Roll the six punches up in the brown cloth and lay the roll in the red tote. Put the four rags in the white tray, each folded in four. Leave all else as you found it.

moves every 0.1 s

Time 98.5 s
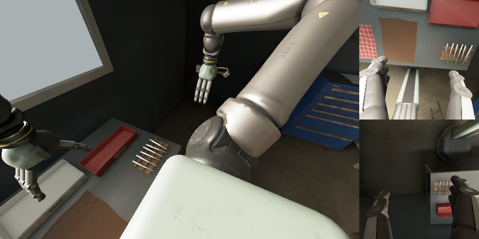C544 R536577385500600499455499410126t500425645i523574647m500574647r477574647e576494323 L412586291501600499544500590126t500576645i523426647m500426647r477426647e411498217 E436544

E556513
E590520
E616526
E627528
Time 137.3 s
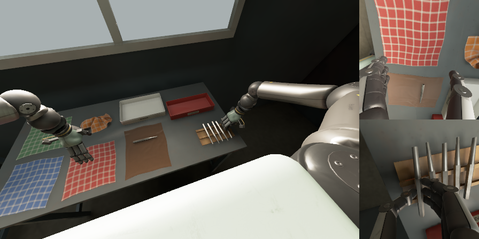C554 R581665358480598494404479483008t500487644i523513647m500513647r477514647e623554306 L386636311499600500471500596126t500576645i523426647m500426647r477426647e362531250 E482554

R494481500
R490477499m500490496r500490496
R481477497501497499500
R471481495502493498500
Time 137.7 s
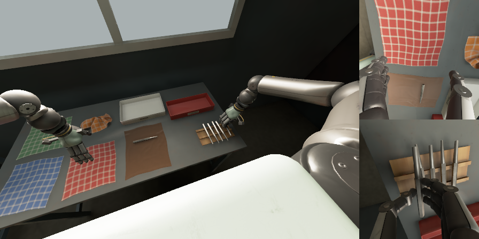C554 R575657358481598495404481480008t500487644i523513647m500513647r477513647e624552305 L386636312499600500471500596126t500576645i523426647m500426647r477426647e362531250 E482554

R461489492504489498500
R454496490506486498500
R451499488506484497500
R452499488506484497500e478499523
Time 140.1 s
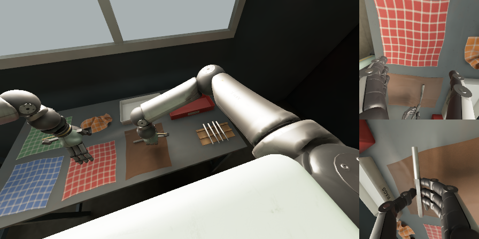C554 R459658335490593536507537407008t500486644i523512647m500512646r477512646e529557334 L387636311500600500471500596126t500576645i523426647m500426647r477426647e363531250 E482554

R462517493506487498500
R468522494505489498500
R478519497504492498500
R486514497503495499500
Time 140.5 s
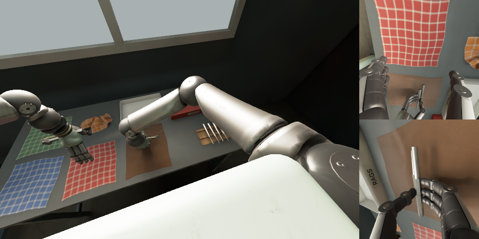C554 R446666334488591540522542412008t500486644i523512647m500512646r477512646e515563327 L387636311500600500471500596126t500576645i523426647m500426647r477426647e364531250 E482554

R495506498501498500500
R500501499
hold
hold
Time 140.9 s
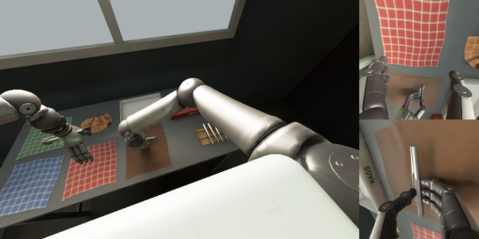C554 R445668334488591540523542412008t500486644i523512647m500512646r477512646e514564326 L387636311500600500471500596126t500576645i523426647m500426647r477426647e363531250 E482554

hold
R501499499
R501500499
R502502498
R502503498
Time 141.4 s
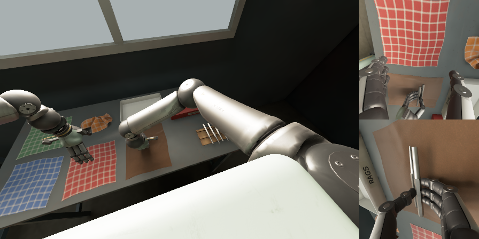C554 R445668333488591540523542412008t500486644i523512647m500512646r477512646e514564326 L387636311500600500471500596126t500576645i523426647m500426647r477426647e364531250 E482554

R501503499
R501503500
R501503499
R501503499
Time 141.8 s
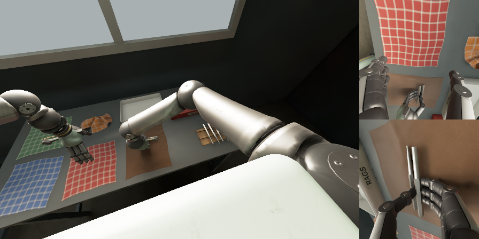C554 R445670333488591540523542412008t500486644i523512647m500512646r477512646e514566326 L387636311500600500471500596126t500576645i523426647m500426647r477426647e364531250 E482554

R502502499
R502502500
R501499500
hold
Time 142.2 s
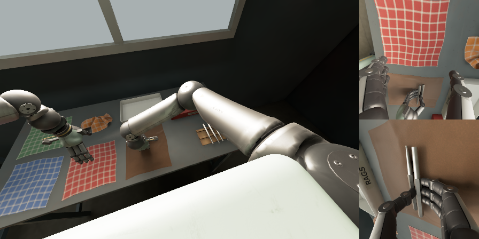C554 R445671334488591541523542412008t500486644i523512647m500512646r477512646e513566326 L387636312500600500471500596126t500576645i523426647m500426647r477426647e363531250 E482554

hold
hold
hold
R502499499
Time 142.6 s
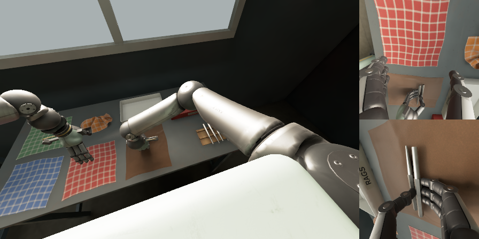C554 R445671333488591540523542412008t500486644i523512647m500512646r477512646e513566326 L387636312500600500471500596126t500576645i523426647m500426647r477426647e364531250 E482554

Rt500507498i500495498m500495498r500494498
Rt500501500i500499500m500499500r500499500
Rt500499500i500501500m500501500r500501500
hold
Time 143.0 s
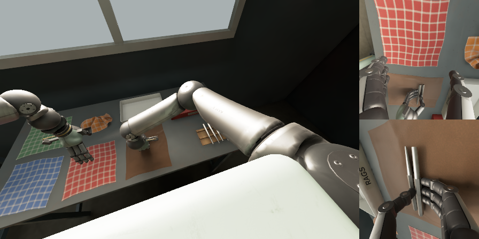C554 R445671333488591540523542412011t500484645i523513647m500513646r477513647e513566326 L387636312500600500471500596126t500576645i523426647m500426647r477426647e364531250 E482554

Rt500499500i500501500m500501500r500501500
Rt500499500i500502500m500501500r500502500
Rt500498500i500502500m500502500
Rt500499500i500502500m500502500r500502500
Rt500498500i500503500m500503500r500502500
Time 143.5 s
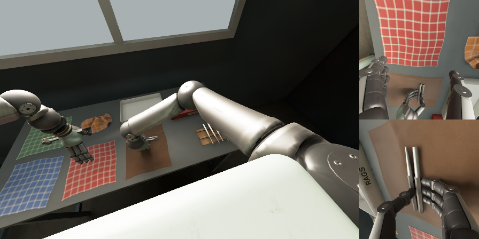C554 R445671333488591540523542412015t500483645i523515646m500516646r477516647e514566326 L387636312500600500471500596126t500576645i523426647m500426647r477426647e363531250 E482554

Ri500503500r500502500
Rt500498500i500504500
R501498499
Rr500501500
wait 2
R502498500
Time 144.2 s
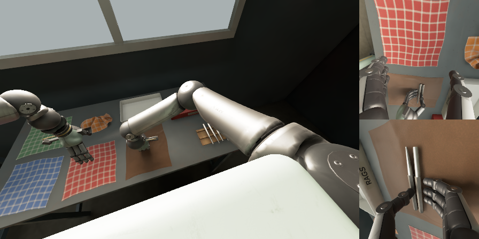C554 R445670333488591540523542412018t500481645i523518646m500517646r477517647e514566326 L387636312500600500471500596126t500576645i523426647m500426647r477426647e363531250 E482554

hold
Ri500500501
Ri500499500
Ri500499500
hold
Rm500501501
R501496498
R501487497
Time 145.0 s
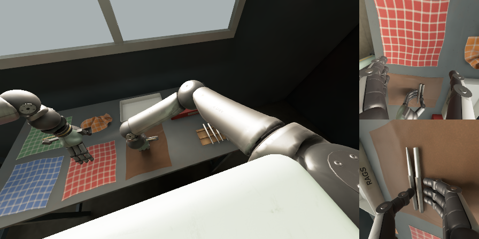C554 R445670333488591540523542412018t500481645i523518647m500518647r477517647e514565326 L387636312500600500471500596126t500576645i523426647m500426647r477426647e363531250 E482554

R504479496
R509476496499502500500
R518479498498504501500
R531486504496508502500
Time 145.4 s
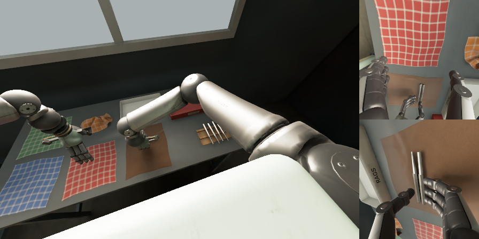C554 R449661332488591540520541411019t500481645i523518647m500518647r477517647e518561329 L387636312500600500471500596126t500576645i523426647m500426647r477426647e364531250 E482554

R543493508494512503500
R549495511493515503500
R550495511493515503500
R551495510493515503500e550494513
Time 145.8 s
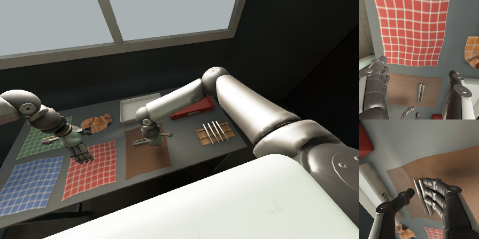C554 R468658336491594533500533406019t500481645i523518647m500518647r477517647e537559336 L387636311500600500471500596126t500576645i523426647m500426647r477426647e363531250 E482554

R551496510492516503500
R551496510492516503500
R550496510492516504500
R551496510492516504500
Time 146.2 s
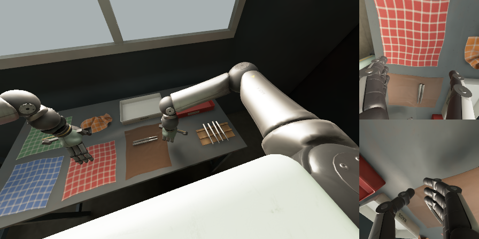C554 R490657340493597524475521405019t500481645i523518647m500518647r477517647e561558338 L387636311500600500471500596126t500576645i523426647m500426647r477426647e363531250 E482554

R550496510492515503500
R549496510492515503500e553493491
R550496511493516503500
R550496510493516503500
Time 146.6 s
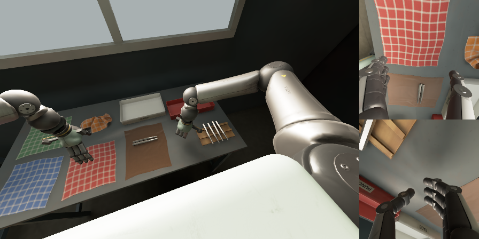C554 R511655344492599515453509412019t500481645i523518647m500518647r477517647e584555334 L386635311500600500471500596126t500576645i523426647m500426647r477426647e363531250 E482554

R550496510492516504500
R550496510492516504500
R551496510492516503500
R551496510493515503500e537491476
